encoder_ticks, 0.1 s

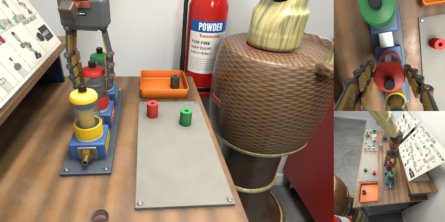R joints -11 16 30 91 0 43 118, 592 110 989, 1 0 -100, -95 30 -1, 60. Torso joints 267. Camera 580 672 1242, -25 -81 -53, -96 27 3
1924,2227,2389,3081,2050,2536,3395,60,267

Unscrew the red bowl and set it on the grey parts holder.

1923,2227,2388,3079,2046,2539,3713,60,267
